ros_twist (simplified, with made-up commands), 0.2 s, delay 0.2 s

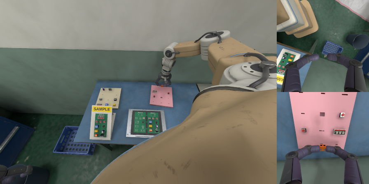R 350 -527 53, 0 0 -100, 75 66 0, 10, tips 0 -14 129, 0 13 130. L 320 287 200, 0 0 -100, 31 95 0, 19, tips 0 18 130, 0 -17 130. Base. Head -40 53. Camera 74 -49 660, 46 -39 -80, -64 -77 0

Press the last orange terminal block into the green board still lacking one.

right_twist: {linear: {x: -0.094, y: 0.267, z: 0.001}, angular: {x: 0.01, y: 0.02, z: 0.07}}
right_gripper: {position: 0.000}
right_thumb: {thumb_x: 0.000, thumb_y: 0.000, thumb_z: 0.000}
right_index: {index_x: 0.000, index_y: 0.000, index_z: 0.000}
left_twist: {linear: {x: 0.000, y: 0.000, z: 0.000}, angular: {x: 0.00, y: 0.00, z: 0.00}}
left_gripper: {position: 0.019}
left_thumb: {thumb_x: 0.000, thumb_y: 0.000, thumb_z: 0.000}
left_index: {index_x: 0.000, index_y: 0.000, index_z: 0.000}
cmd_vel: {linear: {x: 0.000, y: 0.000}, angular: {z: 0.00}}
head: {pan: 0.00, tilt: 0.00}
